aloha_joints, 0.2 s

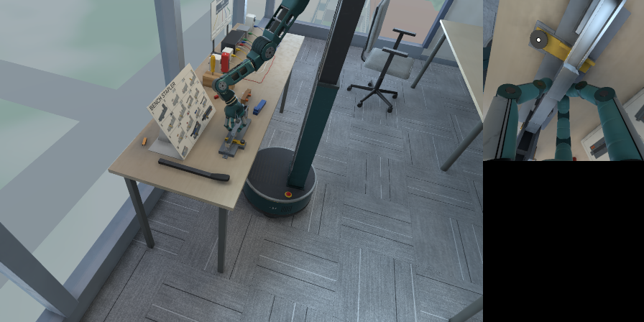R joints -49 31 39 32 -97 51, 296 335 67, -2 -2 -100, 100 -9 -2, 16, tips 0 -27 153, 9 5 149, -9 5 148. Torso joints 838. Base. Camera 62 1452 1024, 11 -68 -72, -97 -23 7
[-0.853, 0.544, 0.681, 0.555, -1.687, 0.884, 0.11, 0.000, -0.027, 0.153, 0.009, 0.005, 0.149, -0.009, 0.005, 0.148, 0.838, 0.000, 0.000, 0.000]

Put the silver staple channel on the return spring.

[-0.839, 0.502, 0.756, 0.552, -1.723, 0.891, 0.01, 0.000, 0.006, 0.135, 0.004, -0.012, 0.141, -0.008, -0.010, 0.144, 0.838, 0.000, 0.000, 0.000]
